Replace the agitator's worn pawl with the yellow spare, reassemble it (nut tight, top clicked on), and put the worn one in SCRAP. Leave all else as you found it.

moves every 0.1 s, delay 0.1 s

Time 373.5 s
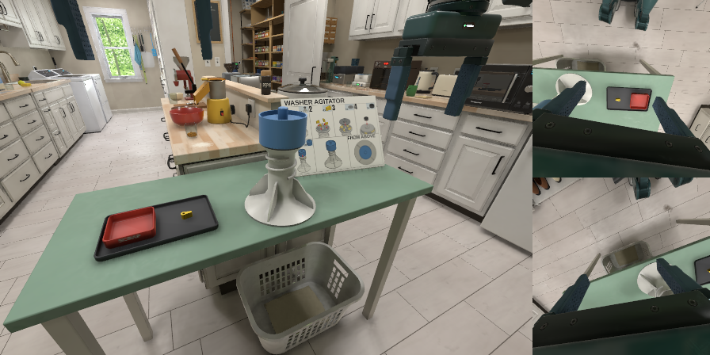C527 R562520339500600500403500477110e597490279 L469500319500600501403500475110e435481261

hold
B501499500
B503495500
B506490500
B510485500
B513480500
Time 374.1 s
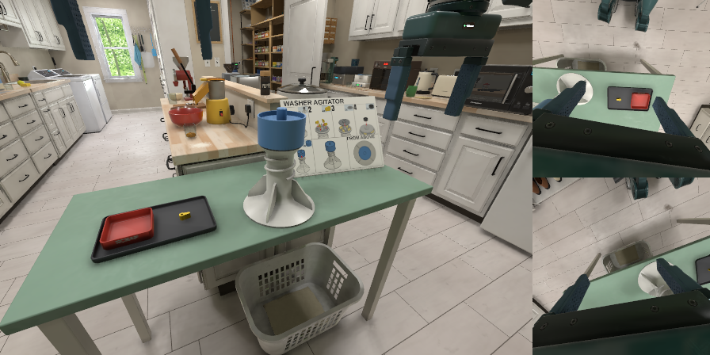C527 R562520339500600500403500477110e598490280 L469500319500600501403501475110e436481262

B515476501
B517472501
B520469500
B522467500
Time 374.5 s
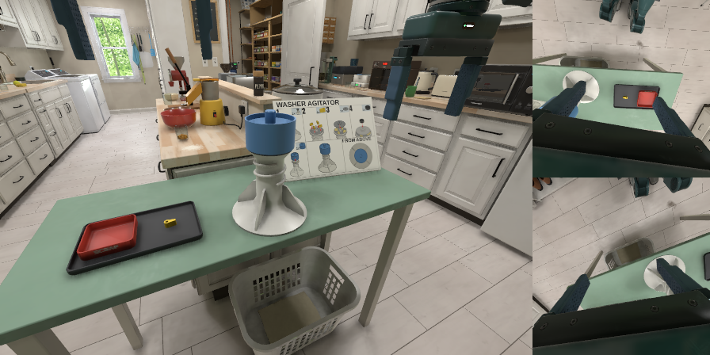C527 R562519339500600500403500477110e599490280 L469500319500600501403501475110e437481263

B523465501
B523464501
B523464500
B523464500
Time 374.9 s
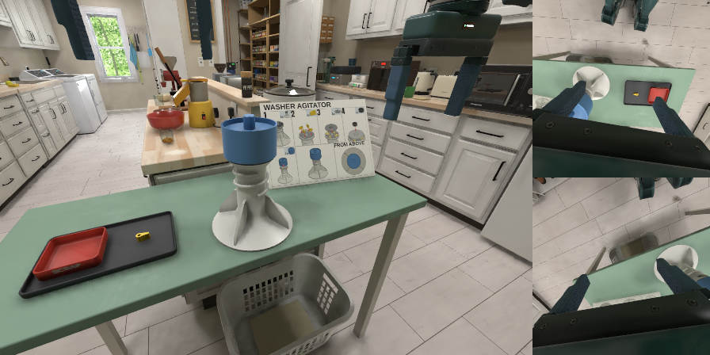C527 R562520339500600500403500477110e599490280 L469500319500600501403500475110e437481263

B523465501
B522466501
B520468500
B518471500
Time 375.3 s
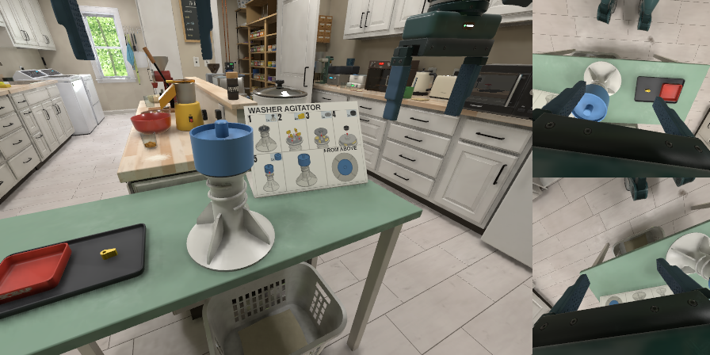C527 R562520339500600500403500477110e599490280 L469500319500600501403500475110e437481263

B516475501
B514479501
B511483500
B508487500
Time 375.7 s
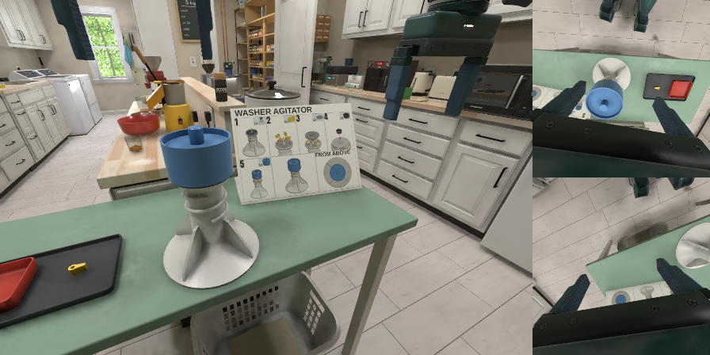C527 R562520339500600500403500477110e598490279 L469500319500600501403500475110e436481262

B505492500
hold
hold
hold
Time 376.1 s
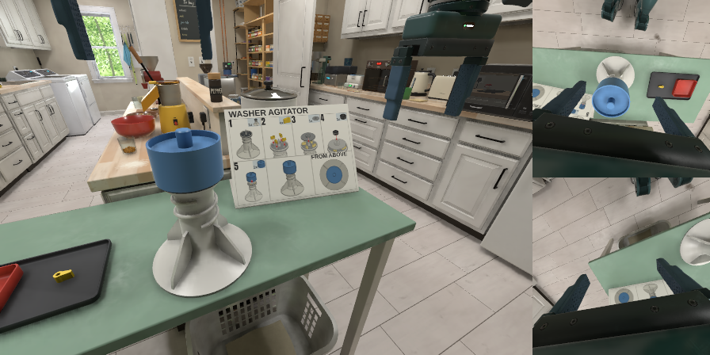C527 R562520339500600500403500477110e597490278 L469500319500600501403500475110e435481261

hold
hold
hold
hold
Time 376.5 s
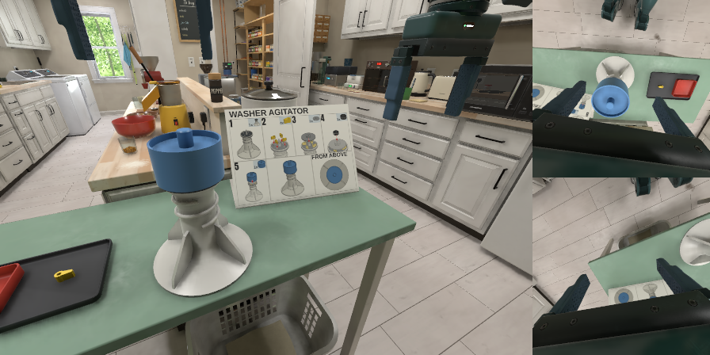C527 R562520339500600500403500477110e597490279 L469500319500600501403500475110e435481261

R500498500 L500498500
R500492500e500492500 L500492500e500492500
R500484500e500483500 L500484500e500483500
R500477500e499478500 L500477500e501479501
R500475500e498478500 L500475500e505478500
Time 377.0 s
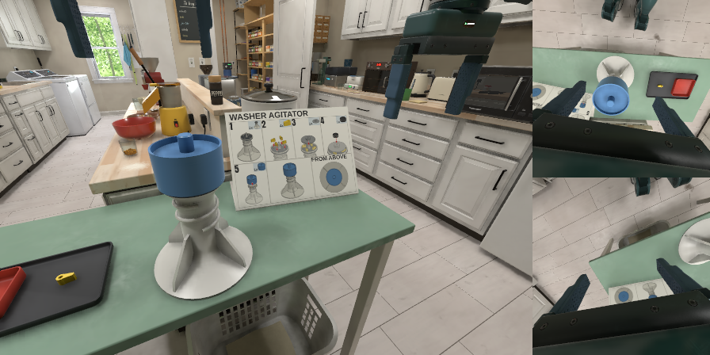C527 R562519339500600500403500477110e597489279 L469499319500600501403500475110e436480262

R500476500e499478500 L500476500e506478498
R500479500e500480500 L500479500e501479499
R500480500e500480500 L500480500e499480500
R500481500e500480500 L500481500e499480500
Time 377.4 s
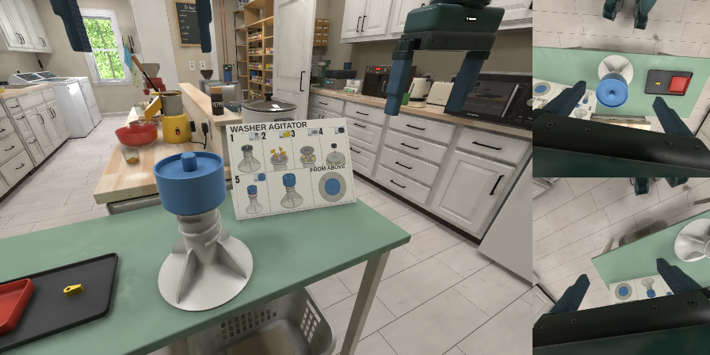C527 R562518339500600500403500477110e596488279 L469498319500600501403500475110e437479261

R500480500e500480500 L500480500e501479499
R500480500e500480500 L500480500e498480501
R500485500e503481500 L500485500e493481501
R500493500e503489500 L499493500e493487500
